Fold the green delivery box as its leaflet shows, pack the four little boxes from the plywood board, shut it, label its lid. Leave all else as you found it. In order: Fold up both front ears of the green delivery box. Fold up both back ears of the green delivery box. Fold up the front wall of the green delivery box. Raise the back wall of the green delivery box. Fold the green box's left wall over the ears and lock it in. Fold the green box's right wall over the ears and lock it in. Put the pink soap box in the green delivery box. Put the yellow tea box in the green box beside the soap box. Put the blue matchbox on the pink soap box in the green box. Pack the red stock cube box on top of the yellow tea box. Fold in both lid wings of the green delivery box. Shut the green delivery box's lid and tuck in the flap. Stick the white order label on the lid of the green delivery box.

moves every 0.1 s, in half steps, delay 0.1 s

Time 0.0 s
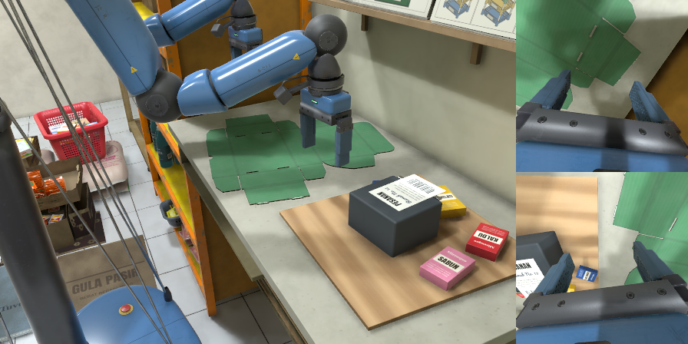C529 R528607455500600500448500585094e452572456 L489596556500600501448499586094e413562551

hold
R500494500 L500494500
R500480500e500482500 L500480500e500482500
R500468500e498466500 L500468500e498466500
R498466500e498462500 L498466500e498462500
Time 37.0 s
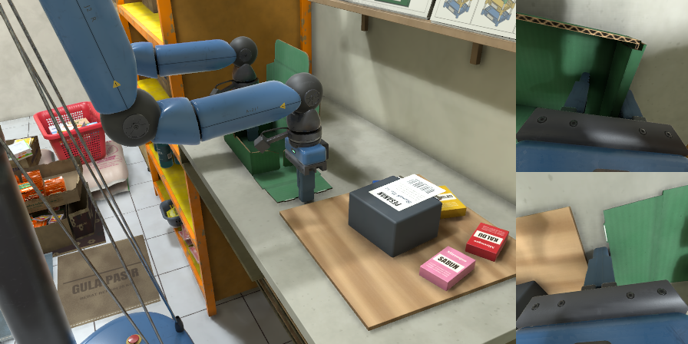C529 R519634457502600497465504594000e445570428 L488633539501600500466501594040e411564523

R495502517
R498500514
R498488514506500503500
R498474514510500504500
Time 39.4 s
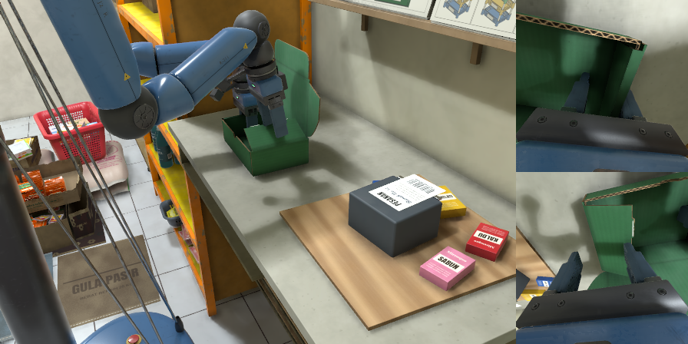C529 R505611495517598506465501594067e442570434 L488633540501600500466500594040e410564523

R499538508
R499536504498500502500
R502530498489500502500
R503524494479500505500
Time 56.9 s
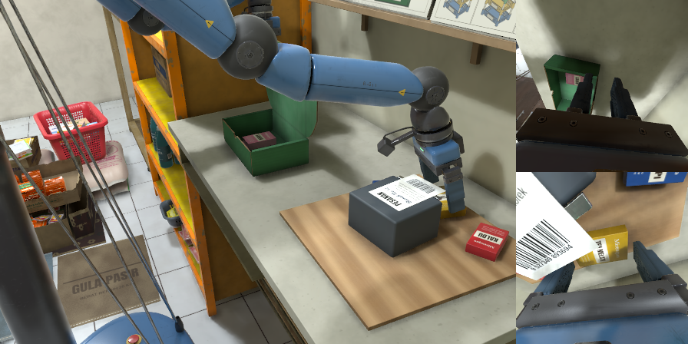C529 R586628442527596503488500599094e495543430 L501594566501598478594507534031e430549543

R504516501
hold
R500502500
hold
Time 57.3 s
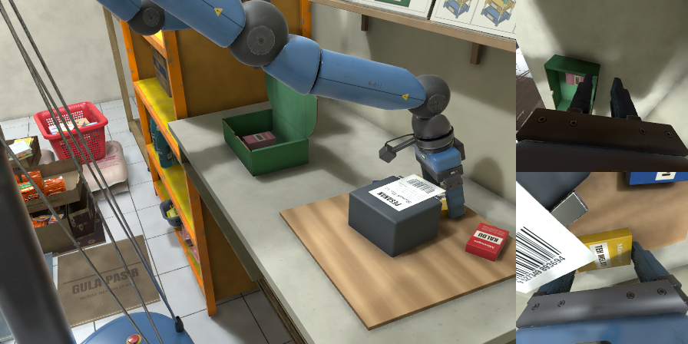C529 R586630442527596503488500599087e498540430 L501594566501598478594507534031e430549543

hold
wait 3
R498498498
hold
hold
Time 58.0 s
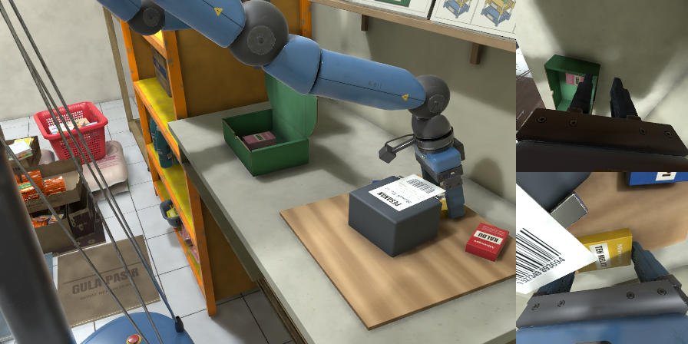C529 R586630442527596503488500599087e498541430 L501594566501598478594507534031e430549543

hold
R500498500500500498497
hold
hold
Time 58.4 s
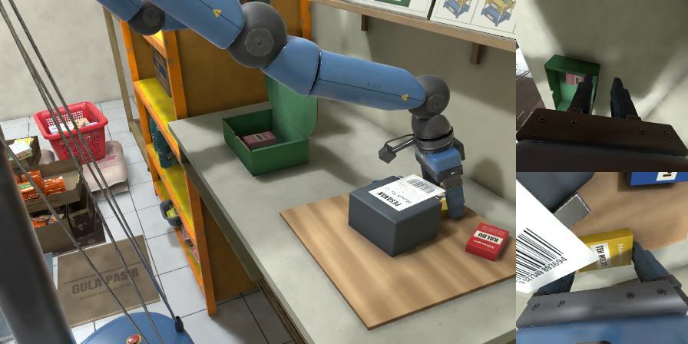C529 R586630441528596503488500599087e497542430 L501594566501598478594507534031e430549543

hold
hold
hold
R494488509
R483468528
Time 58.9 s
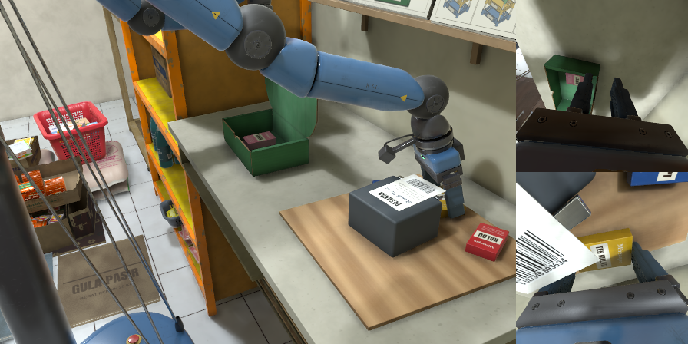C529 R586630442528596503488500599085e496543430 L501594566501598478594507534031e430549543

R473454540
R465450553
R453460575
R437472585500494502500
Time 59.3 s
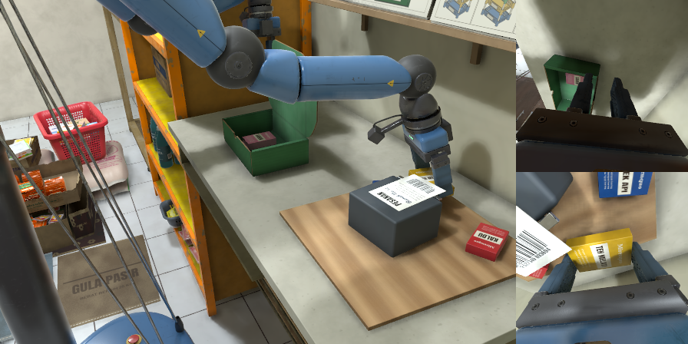C529 R580620452528596503489500599085e484552434 L501594566501598478594507534031e430549543

R422482566500478502500
R414486540500462500500
R413488522500448500500
R415490510500440500500
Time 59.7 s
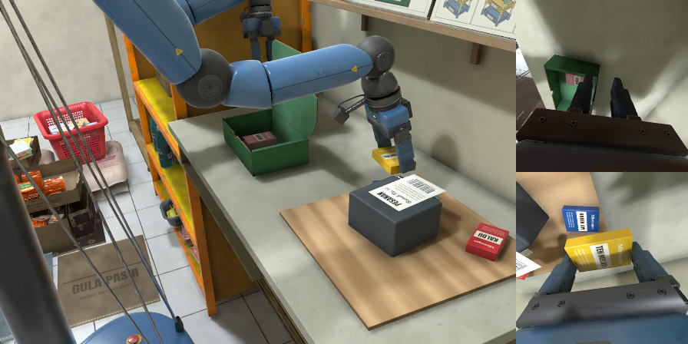C529 R562616465527596508468501595085e469562434 L501594567501598478594507534031e430549543

R414492506502436502500
R416492506502436502500
R416492506500436500500
R416492506500436500500
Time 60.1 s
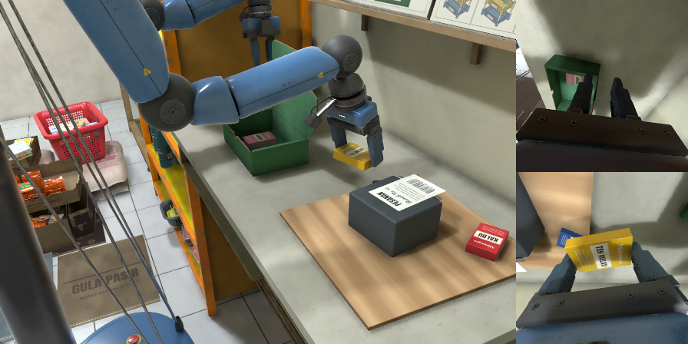C529 R543614466519596520428500570085e455567429 L501594566501598478594507534031e430549543

R414492506500436502500
R414492506500436502500
R415492508500436500500
R418492516500436500500
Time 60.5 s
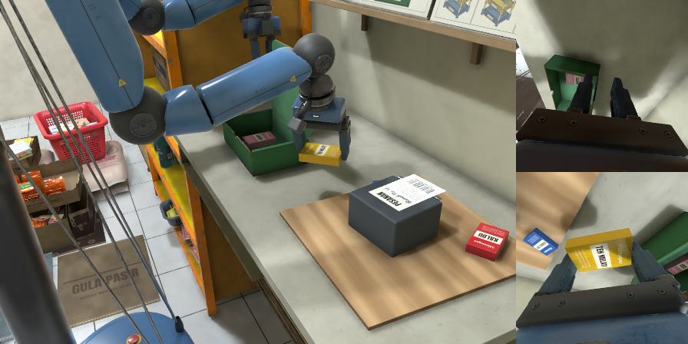C529 R524612468508596526404501528085e444570426 L501594566501598478594507534031e430549543

R422494531500438502500
R433496549500440502500
R448498566500444500500
R460498582502456500500
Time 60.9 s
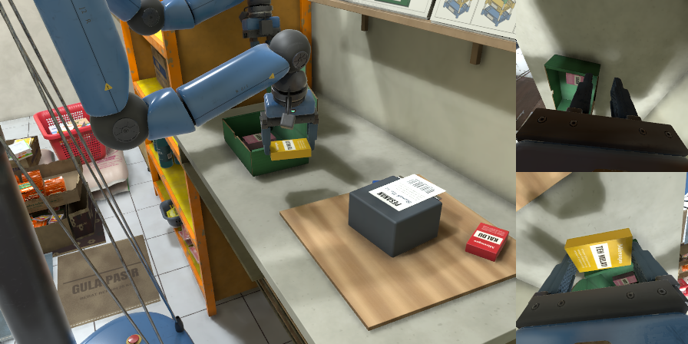C529 R508611476495596526402501481085e441570427 L501594566501598478594507534031e430549543

R464498601502476502500 L500500500
R469504612
R477514612
R486536595500502500500
